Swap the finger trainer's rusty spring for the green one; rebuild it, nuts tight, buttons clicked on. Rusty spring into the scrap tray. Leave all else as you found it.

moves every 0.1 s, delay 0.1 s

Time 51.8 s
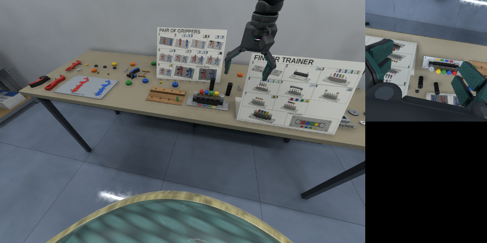C547 R560562367500600500406501535112e612465265 E521547

hold
E490500
E465499
E431498
E402497
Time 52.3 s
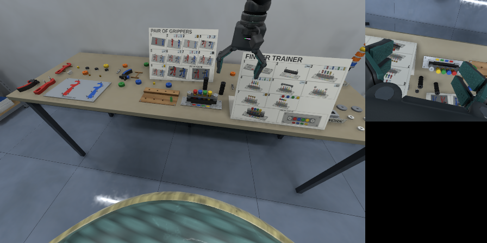C547 R535562374501600500402501518112e604466284 E511547

E388497
E393497
E416498
hold
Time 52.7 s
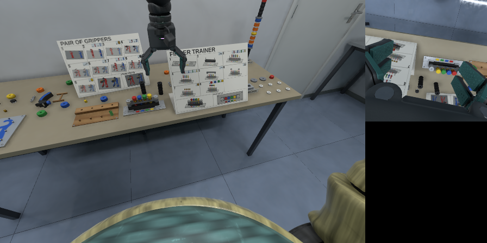C546 R476562374501600500403501478112e576466319 E487546

hold
hold
hold
hold
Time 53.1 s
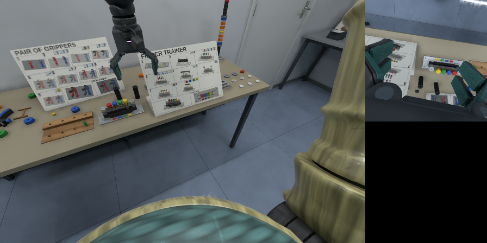C546 R465562372501600500405501470112e568466324 E483546

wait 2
B501500502
B505500511
B512500527
R498501501 B519501542
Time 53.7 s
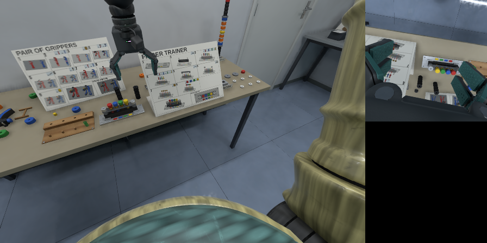C546 R465562372500600500405500470112e568466324 E483546

R497501501 B525501555
B528502562
R499500500 B530502566
B530502563
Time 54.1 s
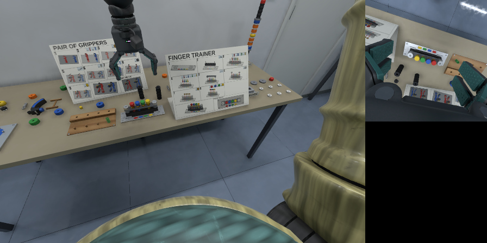C546 R465562372500600500405500470112e565466327 E483546

B527501558
B522501548
B516501535
B509500518
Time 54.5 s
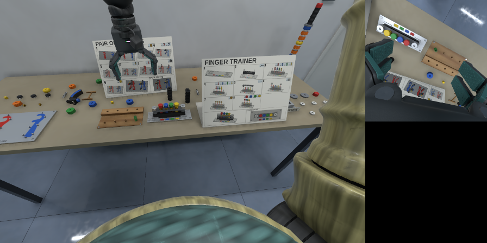C546 R465562372501600500405501470112e567466325 E483546

R502499499
hold
hold
hold
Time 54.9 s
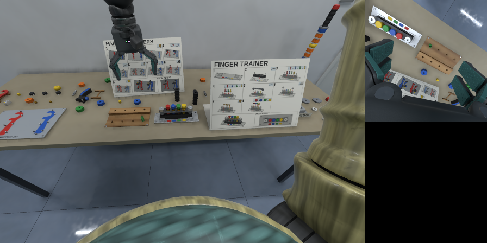C546 R465562372501600500405501470112e568466324 E483546

R500500500
hold
hold
hold
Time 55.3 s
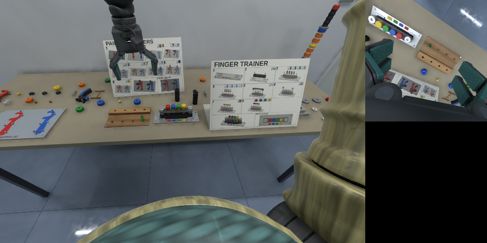C546 R465562372501600500405500470112e568466324 E483546

R501502500500504500500
R502506501500510500500
R503510503500517500500
R505514504500524500500
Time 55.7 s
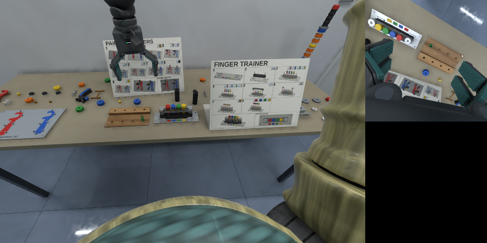C546 R466565372500600500401500485112e566464322 E483546

R506516504500528500500e489493490
R506517504500529500500e488494491
R506518504500529500500e485493489
R506517504501529500500e483492488
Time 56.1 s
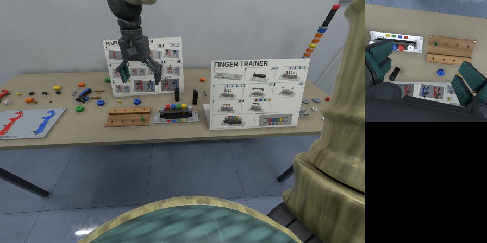C546 R469573374500600499404500529112e560461317 E483546

R506517504501529500500
R507517504500529500500
R506518505500529500500
R506517505500529500500
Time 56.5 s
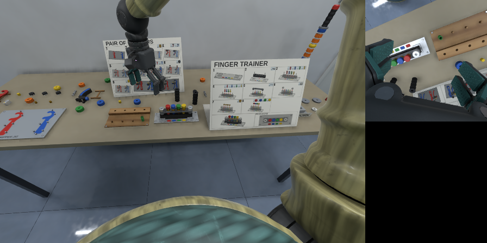C546 R472581376500600500427500568112e551458312 E483546

R506517504500529500500e480497491
R507517504501529500500e480498492
R507517504500528500500
R505515504500526500500
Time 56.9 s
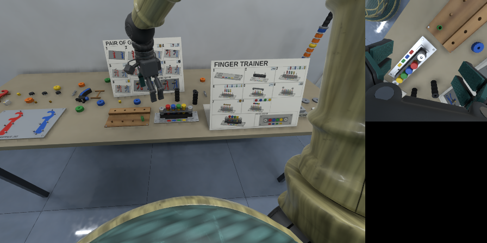C546 R475588378500600500464500593112e542458309 E483546

R503511503500519500500
R502507501500511500500
R502503500501505500500
R501501500
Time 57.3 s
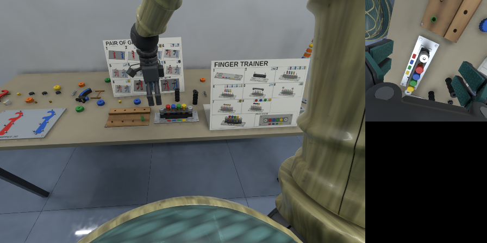C546 R476592379500600500483500599112e536458307 E483546

R500500500500500500500
R500500500
R500500500500501500460
R500501500500505500460
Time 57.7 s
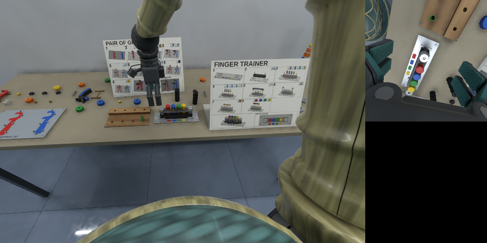C546 R476592379500600500484500599109e536458307 E483546

R500502501500510500460
R500504503500518500460e487501496
R501506505500525500464
R502507505500528500500
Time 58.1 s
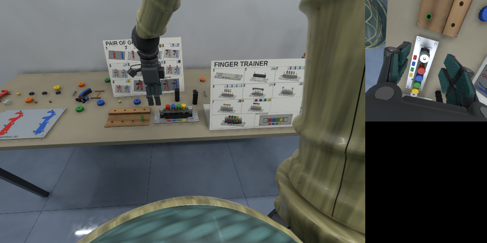C546 R476594380500600500511500599032e530458305 E483546

R502507505500530500500
R501507505500530500500
R501507505500530500500e477504494
R502507505500529500500
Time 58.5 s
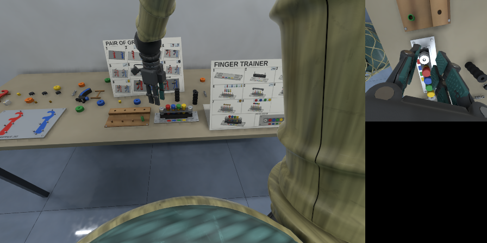C546 R477597382500600500549500587032e518460302 E483546

R502508505500526500500
R501513503501517500500
R500519501501509500500
R500520500
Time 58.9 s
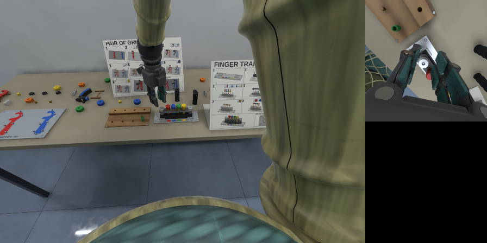C546 R478602384500600500575500566032e510463302 E483546

R500517500
R500509500500500500500
hold
R500500500
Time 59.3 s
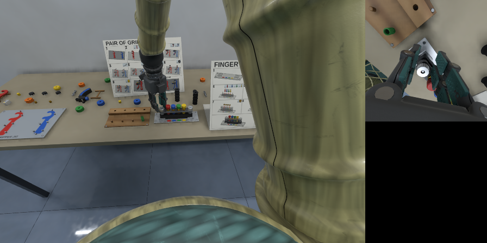C546 R478608384500600500576500565032e509465304 E483546

hold
hold
hold
R500499499500496500481
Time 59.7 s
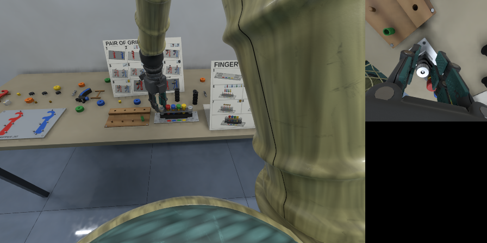C546 R478608384500600500576500565032e509465305 E483546

R499500498500488500500
R497500495500470500500e525496512
R496500492500452500500e538496519
R497500491500443500500e543497522
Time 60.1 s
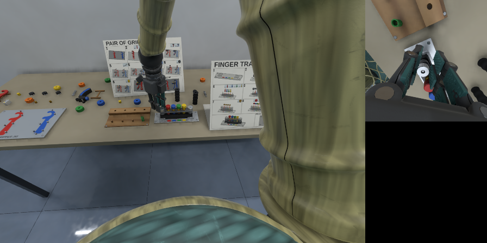C546 R476608381500600500531500595023e518463309 E483546

R498500490500441500500e544499523
R501500490500442500500e546502524
R503500490500443500500e547505525
R505500491499442500500
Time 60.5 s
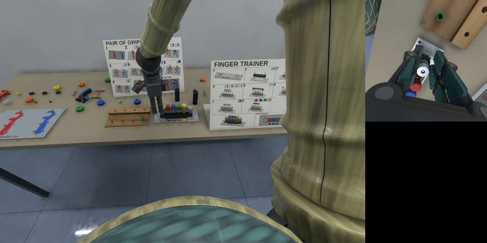C546 R477608378501600501454500589023e537464319 E483546

R506500493499447500500
R504500496500471501500
R500500499500500501510
R496500503499529500507e479495490
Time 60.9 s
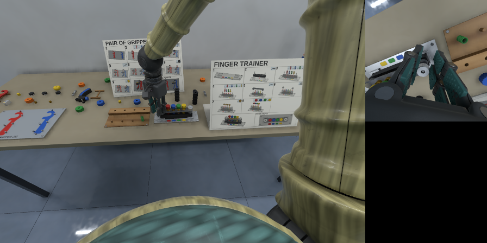C546 R478608376500600500424500565030e547466324 E483546

R494500507499550500500e463493482
R495500509500558500500e456493477
R497499509500558500500e455495476
R499499510500558500500e456498477
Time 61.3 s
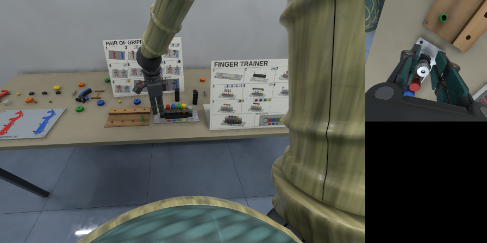C546 R476608379500600499490501599031e530463315 E483546

R501500511500558500500e457500478
R503500510501558500500e458502478
R504500507501553500490e463504479
R503500504500528501500e480503488
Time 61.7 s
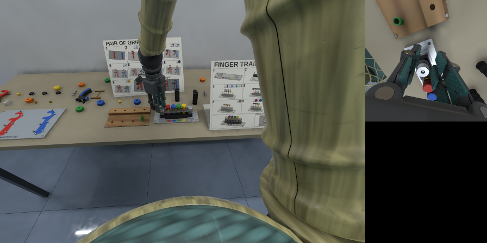C546 R478608384500600500573500568025e512464306 E483546

R500500500500499500500e499500499
R498500496500471500500e520496510
R496500492500451500500e535495518
R497500490500443500500e541497521
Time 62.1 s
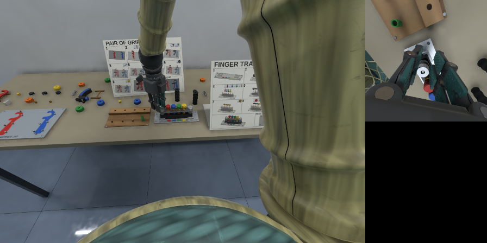C546 R477608382500600500541500591024e518463309 E483546

R499500490500442500500e544499522
R501500490500442500500e546502524
R503500490500442500500e547505525
R505500491500443500500e548508525
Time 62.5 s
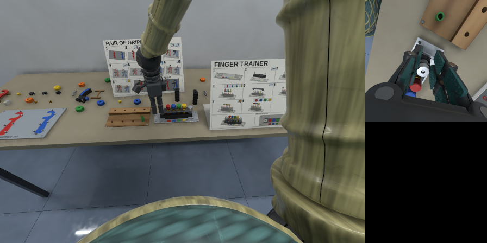C546 R477608378500600500454500589024e537464319 E483546

R506500492500447500500e544510524
R503500496499471500500
R500500500499500500510
R496500503500529500507
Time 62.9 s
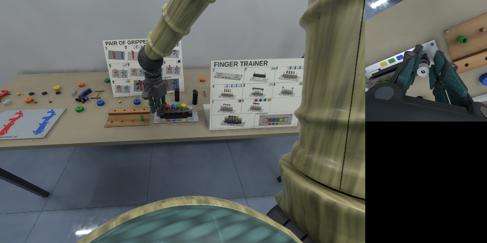C546 R478608376500600500424500565034e548466325 E483546

R494500506500549500500e460491479
R494499509500557500500e457493477
R497499510500559500500e456495476
R499499510500558500500e456498477
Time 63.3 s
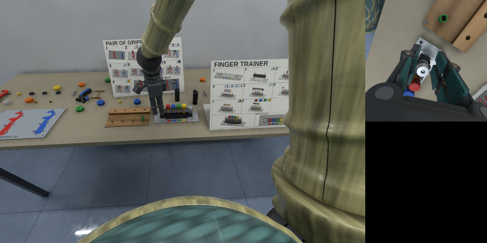C546 R476608379500600500490500600031e530463315 E483546

R501499510500557500500e457500478
R503500510500558500500e458502478
R505500508500553500490e462504480
R503500504501529500500
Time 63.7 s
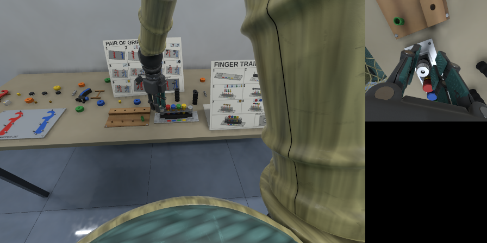C546 R478608384500600499569500572029e512464306 E483546

R499500500501499500500
R498500495500471500500
R496500492500451500500e536496518
R497500490500443500496e543497522
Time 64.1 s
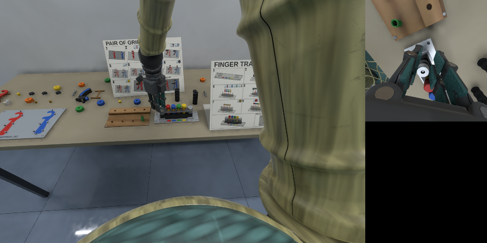C546 R477608382500600500541500591024e518463309 E483546

R499500490500442500500e544499523
R501500490500442500500e546502524
R503500490500442500500e547505525
R505500491500442500500e548508526
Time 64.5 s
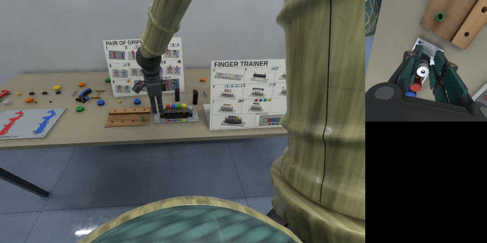C546 R477608378500600500454500589024e537464319 E483546

R506500493500446500500e545510525
R504500496499467500500
R501500498499489500500
R500500499
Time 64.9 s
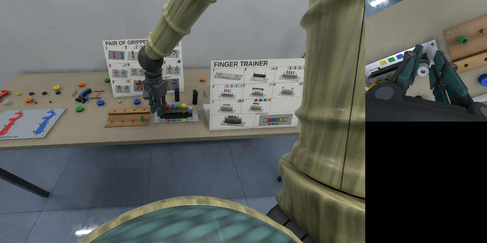C546 R478608376500600500416500554024e550467326 E483546

hold
R500500500500501500510
R500500500500503500506
R499500500500507500500
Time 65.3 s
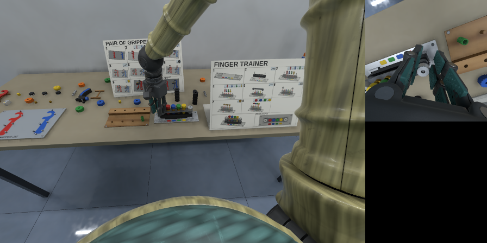C546 R478608376500600500417500556035e550466325 E483546

R497500502500522500500
R495500506500542500500e466492482
R493499508500554500500e458493478
R495499509500558500500e456494476
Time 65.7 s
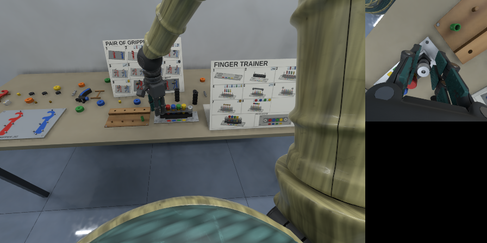C546 R476608378500600500470500595030e537464319 E483546

R498499510500558500500e456497477
R500500510500558500500e457499478
R502500510500558501500e458501478
R505499509500557501490e459503478
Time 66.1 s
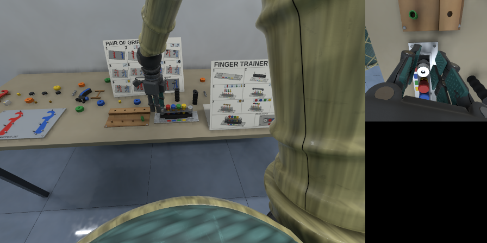C546 R477608383499600500556501583030e518463309 E483546

R504499506500539500500e472504485
R501500501501511499500e491502495
R499500497501482499500
R497500493500457500500
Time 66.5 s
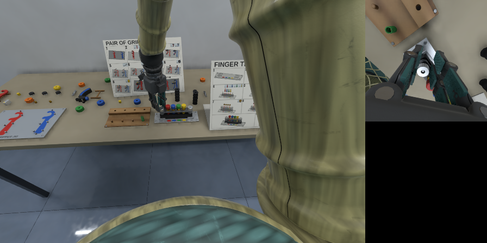C546 R477608383500600500565500576024e513464306 E483546

R496500491500445500500e540497521
R498500490500442500500e543499523
R500500489500442500500e545501524
R502500490500442500500e547504525
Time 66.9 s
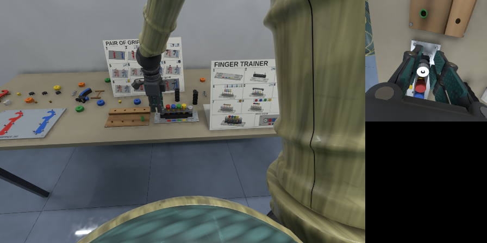C546 R476608379501600500484500599024e530463315 E483546

R505500491499442500500e548507526
R506500492499443500500e548510527
R505500495500461500500e534508519
R502500498500488500510e511503506
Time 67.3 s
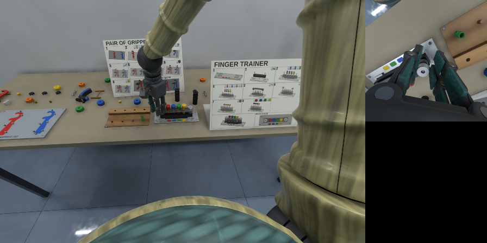C546 R478608376500600500419500559024e548466325 E483546

R498500502500518500506
R495500505499543500500
R494500508499555500500e456492478
R495500510500559500500e456495477
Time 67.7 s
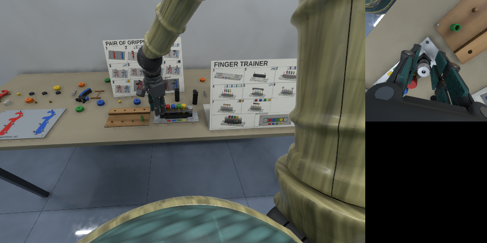C546 R477608378500600499459501591031e537464319 E483546

R498500510500558500500e457497477
R500499510500558500500e457499477
R502499510501558500500e458501477
R504500508501557500490
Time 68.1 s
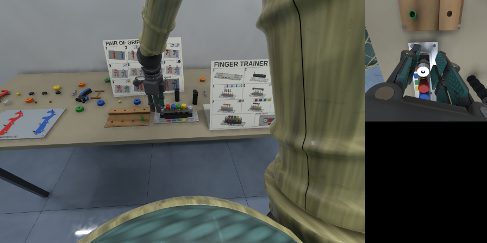C546 R477608383500600500556500583031e518463309 E483546

R504500505500539501500
R501499502500511500500
R499500498500482500500
R496500493500458500500e530496515
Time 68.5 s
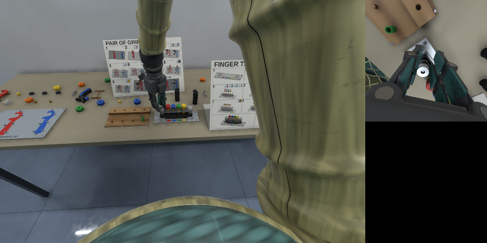C546 R477608383500600500565500576024e513464306 E483546

R496500491501445499500e540496521
R498500490501442500500
R500500489500442500500
R502500490499442500500e546504524
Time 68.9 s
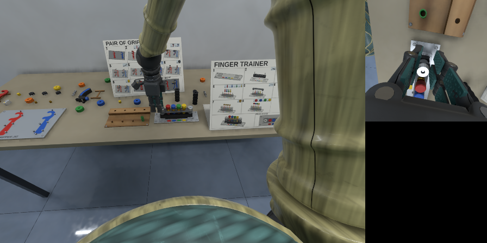C546 R476608379500600501473499596024e530463315 E483546

R505500491499442500500e549508527
R507500492500443500500e549510527
R505500495500461500500
R502500498499489500510
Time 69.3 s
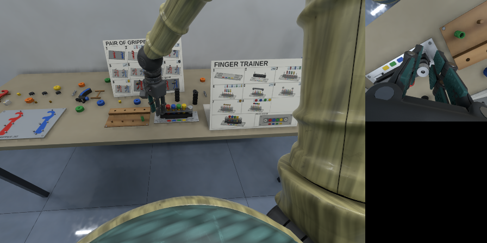C546 R478608376499600500419499559024e549466325 E483546

R498500502499518500507
R495500505500543500500e465492481
R493500507500555500500e455492476
R495499509500558500500e454494476
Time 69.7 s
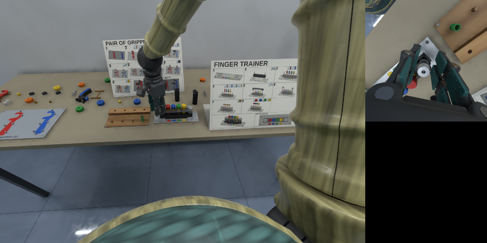C546 R477608378500600500459500591031e537464319 E483546

R498499511500558500500e456497477
R501500510500558500500e457499478
R502500509500558500500e458501478
R504499509500557500490
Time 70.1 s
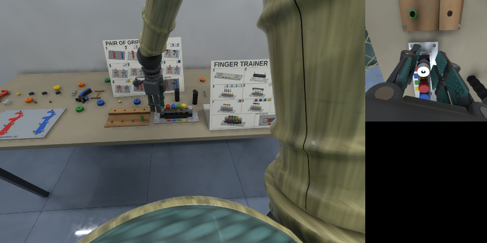C546 R477608382500600500547500588031e518463309 E483546

R504500506500539500500
R501500502500511500500
R499500497500482500500
R497500493501458500500e531496515
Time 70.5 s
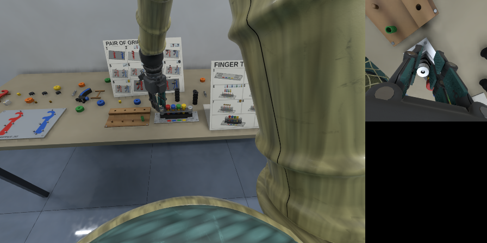C546 R477608383500600500565500576024e513464306 E483546

R496500491501445500496e541496520
R498500490500442500500e543499523
R500500490499442500500e546501524
R502500490500442500500e547504525
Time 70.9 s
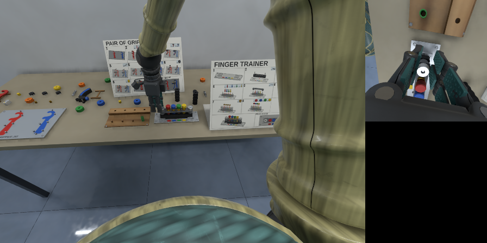C546 R476608379501600500484500599024e531463315 E483546

R504500491500442500500e548507526
R506500491499442500500e549510526
R505500495499460500500e534508518
R502500498500489500510e511503506
